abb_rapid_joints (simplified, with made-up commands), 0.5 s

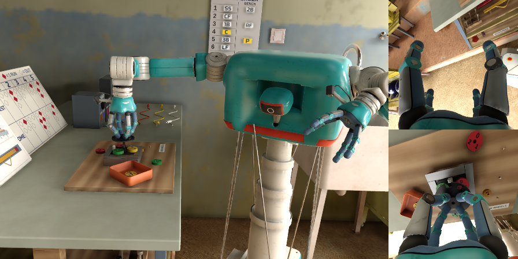R joints 59 72 -46 97 87 -97 -118, 476 -389 107, 0 0 -100, -90 44 0, 18, tips 0 -16 123, 16 0 123, 0 15 123, -15 0 123. L joints 27 47 0 144 -112 92 -65, 391 213 184, 53 -50 -68, -62 -78 9, 126, tips 0 73 123, 73 0 123, 0 -73 123, -73 0 123. Torso joints 382. Base. Camera 1251 310 431, -84 -47 -28, -50 86 5
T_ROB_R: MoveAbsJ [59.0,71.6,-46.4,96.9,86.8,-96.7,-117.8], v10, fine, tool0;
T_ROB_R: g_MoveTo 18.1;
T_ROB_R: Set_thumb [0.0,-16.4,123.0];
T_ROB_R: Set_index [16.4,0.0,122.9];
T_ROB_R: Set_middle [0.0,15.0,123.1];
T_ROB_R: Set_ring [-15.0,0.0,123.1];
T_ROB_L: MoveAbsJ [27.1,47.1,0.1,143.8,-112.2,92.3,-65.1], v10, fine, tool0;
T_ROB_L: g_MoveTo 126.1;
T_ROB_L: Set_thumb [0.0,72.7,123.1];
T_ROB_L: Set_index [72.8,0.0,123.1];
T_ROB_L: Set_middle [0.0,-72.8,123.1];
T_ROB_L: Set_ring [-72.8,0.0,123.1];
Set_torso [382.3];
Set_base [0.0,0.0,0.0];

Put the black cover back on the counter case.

T_ROB_R: MoveAbsJ [58.0,71.4,-46.6,97.5,86.2,-95.8,-115.9], v10, fine, tool0;
T_ROB_R: g_MoveTo 3.6;
T_ROB_R: Set_thumb [0.0,-4.5,117.3];
T_ROB_R: Set_index [-0.9,0.0,114.5];
T_ROB_R: Set_middle [0.0,-1.5,114.6];
T_ROB_R: Set_ring [2.3,0.0,113.8];
